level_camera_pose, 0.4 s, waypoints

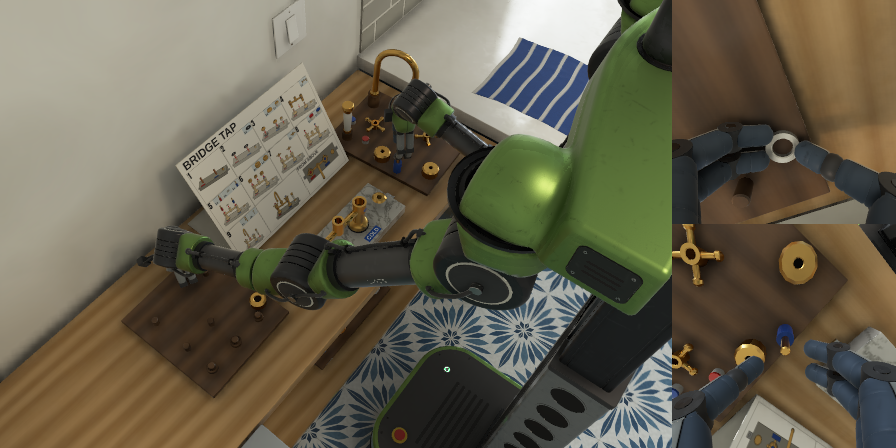R 159 1153 1024, 0 100 0, 16 0 -99, 35, tips 0 -26 145, 12 26 147, -12 26 146. L -365 1250 716, -2 100 4, -43 -5 90, 17, tips 0 17 129, 12 -17 130, -12 -18 130. Base. Camera 1262, 0 83 56, 100 0 0
R540788506500600500516500401035t500500500i500500500m500500500 L409812429498600504457495590017t500500500i500500500m500500500 B500500500

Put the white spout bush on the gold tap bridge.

R540788506500600500516500401036i500501500 L410801429498600504457496590001t500496498i500503499m500503499
